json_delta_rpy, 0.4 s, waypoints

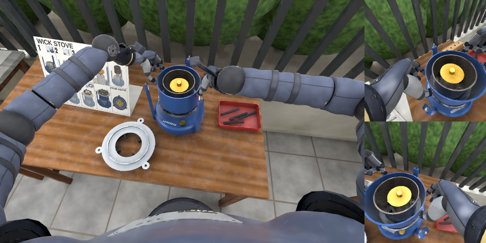R 552 -110 226, 15 38 -91, 93 -38 0, 28, tips 10 18 124, 14 78 125, 6 43 73, -10 40 65, -21 39 59. L 620 42 227, -19 -37 -91, -89 47 0, 28, tips 15 -18 124, 15 -77 125, 7 -44 74, -10 -40 66, -22 -39 60. Base. Head -5 60. Camera 117 -6 736, 50 -4 -87, -9 -100 0

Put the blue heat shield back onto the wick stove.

{"right": {"position": {"x": -0.5, "y": 4.9, "z": -10.6}, "rotation": {"roll": 0.5, "pitch": -0.3, "yaw": 0.5}, "grip": 0.28, "thumb": {"thumb_x": 4.3, "thumb_y": -0.1, "thumb_z": 0.4}, "index": {"index_x": 1.7, "index_y": -1.5, "index_z": 0.1}, "middle": {"middle_x": 0.0, "middle_y": 0.1, "middle_z": 0.2}, "ring": {"ring_x": -0.2, "ring_y": 0.1, "ring_z": -0.7}, "little": {"little_x": 0.3, "little_y": 0.0, "little_z": 0.2}}, "left": {"position": {"x": -2.3, "y": -5.1, "z": -11.7}, "rotation": {"roll": -0.4, "pitch": 0.2, "yaw": -0.1}, "grip": 0.13, "thumb": {"thumb_x": 7.7, "thumb_y": -6.7, "thumb_z": -1.8}, "index": {"index_x": 0.6, "index_y": 5.2, "index_z": 0.2}, "middle": {"middle_x": 0.2, "middle_y": 0.0, "middle_z": -0.1}, "ring": {"ring_x": -0.1, "ring_y": 0.6, "ring_z": 0.0}, "little": {"little_x": 0.3, "little_y": 0.0, "little_z": -0.1}}, "head": {"pan": 0.1, "tilt": -0.1}}
